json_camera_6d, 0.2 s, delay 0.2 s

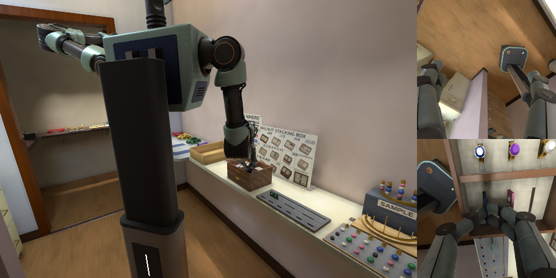R 228 162 1090, 7 96 28, 87 -20 44, 0, tips 0 -8 145, 12 7 146, -12 7 146. L -526 -331 1152, 5 96 26, 95 4 -31, 126, tips 0 75 145, 12 -74 147, -12 -74 147. Base. Camera 569, -5 -96 -26
{"right": {"position": [0.228, 0.162, 1.090], "rotation": [-0.481, -0.213, 0.850, 0.873, -0.200, 0.444], "gripper": 0.000, "thumb": [0.000, -0.008, 0.145], "index": [0.012, 0.007, 0.146], "middle": [-0.012, 0.007, 0.146]}, "left": {"position": [-0.526, -0.331, 1.152], "rotation": [0.311, -0.262, 0.914, 0.949, 0.036, -0.313], "gripper": 0.126, "thumb": [0.000, 0.075, 0.145], "index": [0.012, -0.074, 0.147], "middle": [-0.012, -0.074, 0.147]}, "base": [0.000, 0.000, 0.000]}

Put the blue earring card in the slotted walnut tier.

{"right": {"position": [0.228, 0.171, 1.093], "rotation": [-0.480, -0.212, 0.851, 0.874, -0.202, 0.442], "gripper": 0.000, "thumb": [0.000, 0.011, 0.134], "index": [0.012, -0.009, 0.138], "middle": [-0.012, -0.007, 0.139]}, "left": {"position": [-0.526, -0.331, 1.152], "rotation": [0.311, -0.262, 0.914, 0.949, 0.036, -0.313], "gripper": 0.126, "thumb": [0.000, 0.075, 0.145], "index": [0.012, -0.074, 0.147], "middle": [-0.012, -0.074, 0.147]}, "base": [0.000, 0.000, 0.000]}
